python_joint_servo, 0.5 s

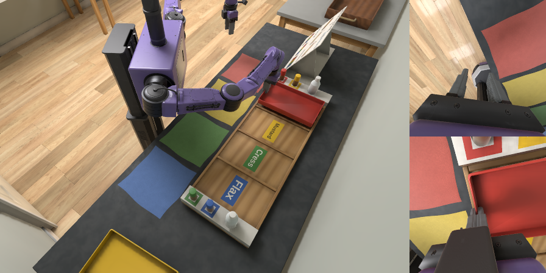R joints 81 -8 94 52 -66 -107 34, 547 95 862, 1 0 -100, 86 -51 0, 3. L joints 76 105 116 127 60 121 5, 340 431 991, 0 -1 -100, 39 -92 0, 44. Torso joints 709. Base. Camera 316 -852 1800, -6 56 -83, 100 7 -3
right.servo_j([1.418, -0.134, 1.642, 0.905, -1.153, -1.875, 0.596])
right.gripper.move(0.003)
left.servo_j([1.318, 1.838, 2.031, 2.208, 1.039, 2.106, 0.083])
left.gripper.move(0.044)
torso.move(0.709)
base.move(0.000, 0.000, 0.000)

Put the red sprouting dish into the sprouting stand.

right.servo_j([1.399, -0.141, 1.624, 0.889, -1.176, -1.842, 0.575])
right.gripper.move(0.000)
left.servo_j([1.319, 1.839, 2.030, 2.208, 1.039, 2.106, 0.083])
